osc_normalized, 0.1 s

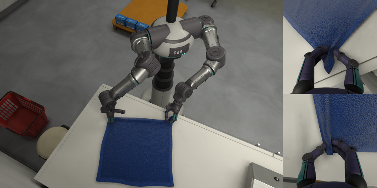R 300 -421 13, 3 -1 -100, 92 -38 3, 8, tips 0 -11 96, 8 9 96, -8 8 97. L 399 -167 15, 36 -50 -79, -93 -24 -27, 10, tips 0 12 96, 8 -7 97, -8 -9 96. Camera 735 -425 884, -51 18 -84, 33 94 0

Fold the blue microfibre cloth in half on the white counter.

[0.007, -0.003, 0.001, 0.000, 0.000, 0.000, 1.00, 0.000, 0.007, 0.006, 0.000, -0.007, 0.006, 0.000, -0.006, 0.000, 0.003, 0.000, 0.001, 0.000, 0.000, 0.000, 1.00, 0.000, -0.011, -0.004, 0.000, 0.010, 0.001, 0.000, 0.006, 0.000]
